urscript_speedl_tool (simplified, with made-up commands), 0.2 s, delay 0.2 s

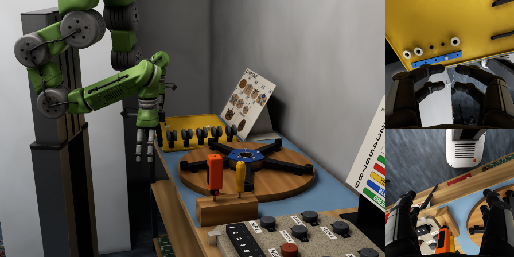R -144 562 1453, 0 100 0, 15 0 99, 126, tips 18 -74 147, 18 74 147, -18 74 147, -18 -74 147. L -185 678 2327, -8 100 -2, -4 -2 -100, 18, tips 18 17 130, 18 -17 131, -18 -17 131, -18 17 130. Base. Camera 782, 0 32 95, 100 1 0

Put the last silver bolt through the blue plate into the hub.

right: speedl(in_tool([0.000, 0.000, 0.000, 0.00, 0.00, 0.00]), a=5)
right: rq_move(0)
right: set_thumb([0.000, 0.000, 0.000])
right: set_index([0.000, 0.000, 0.000])
right: set_middle([0.000, 0.000, 0.000])
right: set_ring([0.000, 0.000, 0.000])
left: speedl(in_tool([-0.007, -0.008, 0.108, 0.00, 0.00, 0.00]), a=5)
left: rq_move(218)
left: set_thumb([0.000, 0.000, 0.000])
left: set_index([0.000, 0.000, 0.000])
left: set_middle([0.000, 0.000, 0.000])
left: set_ring([0.000, 0.000, 0.000])
set_base([0.000, 0.000, 0.00])
